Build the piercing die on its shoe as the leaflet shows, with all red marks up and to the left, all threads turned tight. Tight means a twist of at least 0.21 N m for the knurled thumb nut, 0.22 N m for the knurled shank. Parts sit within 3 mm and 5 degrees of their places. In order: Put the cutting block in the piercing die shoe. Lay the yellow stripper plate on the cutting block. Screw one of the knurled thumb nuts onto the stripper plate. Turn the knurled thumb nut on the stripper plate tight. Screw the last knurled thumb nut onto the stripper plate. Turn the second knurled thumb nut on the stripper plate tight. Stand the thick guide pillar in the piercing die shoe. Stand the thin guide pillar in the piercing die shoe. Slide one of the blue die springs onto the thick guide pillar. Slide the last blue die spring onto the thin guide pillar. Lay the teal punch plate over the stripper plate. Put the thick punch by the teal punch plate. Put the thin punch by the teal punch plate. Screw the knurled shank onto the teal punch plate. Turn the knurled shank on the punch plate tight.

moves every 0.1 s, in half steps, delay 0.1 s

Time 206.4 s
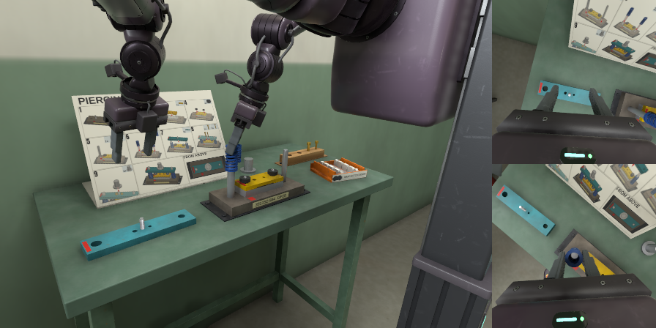C520 R491561438465594504513500599032e555470492 L441556407475594523567499574060e465477319

R504538498
R506540499
R503538500e490518493
R504536501
R503532500
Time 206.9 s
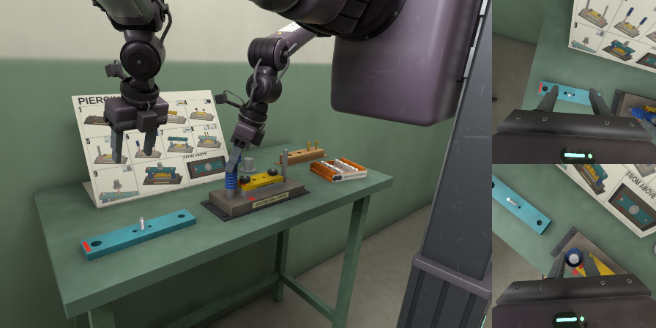C520 R491573438466594504513500599032e553476491 L441556407475594523567499574060e465477319

R503524500500500500500
R503514500
R504506501
hold
hold
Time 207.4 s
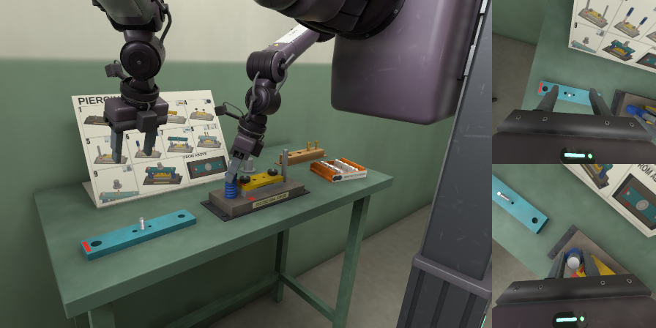C520 R491579438465594504513500599032e552479490 L441556407475594523567500574060e465477319

R503502500500500500514 L504508498498490499516
R503498500 L506516495497478498500
R508484499 L507524493497470498500
R516466499 L507526493498466496500
R521452498 L510528493498464496500
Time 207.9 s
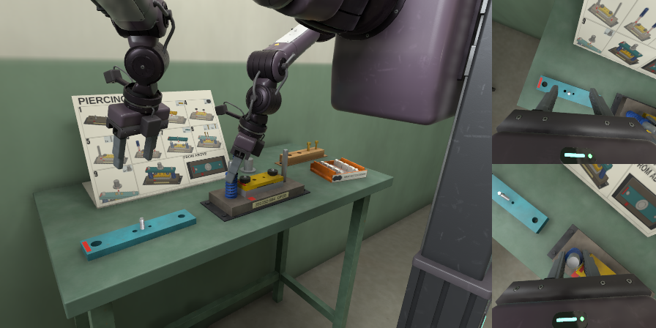C520 R491578438465594504513500599032e552478490 L441560406473595518556500583068e463475323

R521444498500500500510 L511526491498464496500
R524442500500504500500 L510528493498464496500
R523442509500508500500 L510528493499466494500
R514458546500510500500 L509528491499466494500
R507476583500514500500 L510528493499464494500
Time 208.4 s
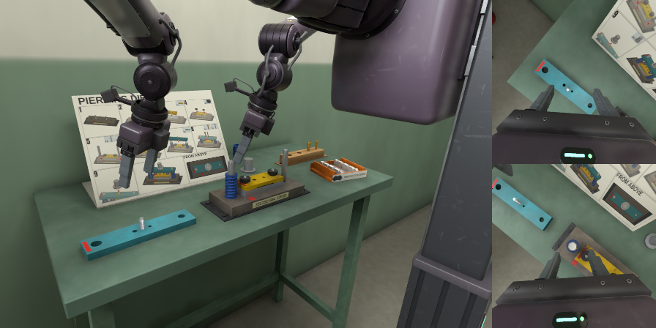C520 R497563439465594505516500599054e556470494 L443568404473596507524500597076e459474331

R503488603502516501500 L511528495498464496500
R504494606502514501500e555490537 L511528495498464496500
R502498604500514500500e553492533 L510528493499464494500e492500529
R500502603500514500500 L510528490502466494500e491500526
R501508602502514501500 L509528491501464496500e493506524
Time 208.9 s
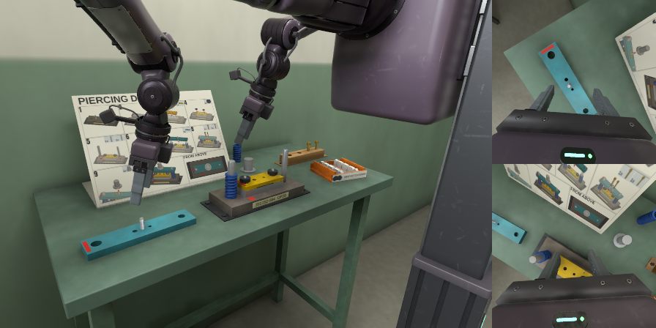C520 R497560468466594511530500595054e574467506 L445578402478598497486500599076e455475340

R503510603502516501500 L509528494501464496500e493512524
R503510603500516503500 L506524495502466494500e494508518
R505512604500514503500 L504518498503466495500
R503514603500514500500 L504514498502464497500
R503516603500516500500 L504514498502464497500
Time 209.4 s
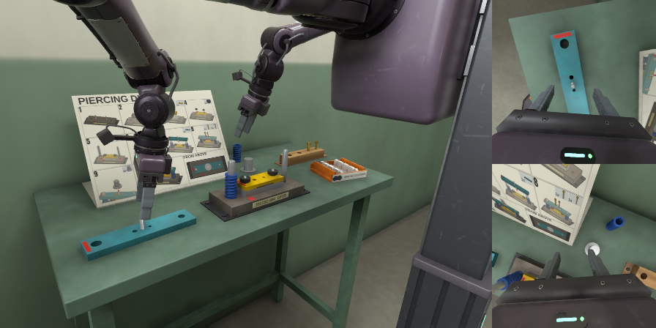C520 R497563497467593516543500590054e585470511 L446585401485599492454500589076e454478344

R503520600502516501500 L504514498502470497500
R502526597502514501500 L502510497502478497500
R500532586502514501500 L503504500501488498500
R500534573502514501500
R496532547500512503500 L503498500
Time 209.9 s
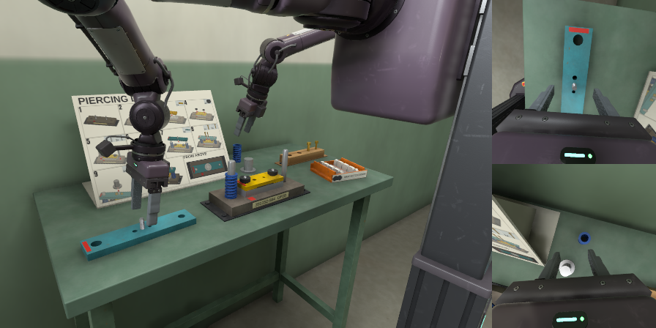C520 R497570521469593520555500584054e586474512 L447588401489599491436500577076e454479344

R497526522500510503500
R498514506
hold
hold
hold
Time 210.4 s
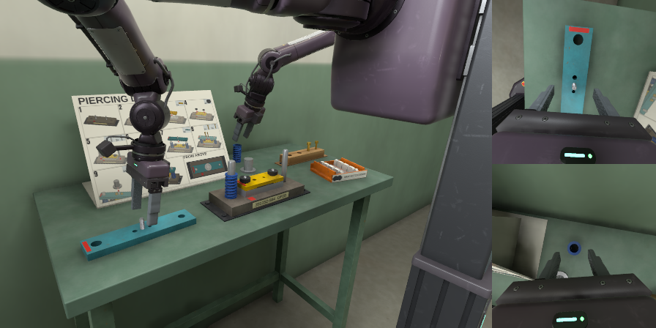C520 R496576528470593523560500580054e584478511 L447588401489599491436500577076e454479344

R499512504500500500493
R494526508
R491534509e473514490
R493534507e474518489 Le498504506
R491528506
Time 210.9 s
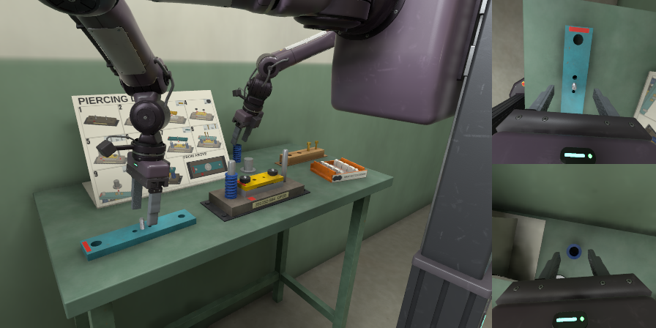C520 R494582530470593522560500580052e580481510 L447588401489599491436500577076e454480344

R495524507
R500514503
hold
hold
R503498500500500500460
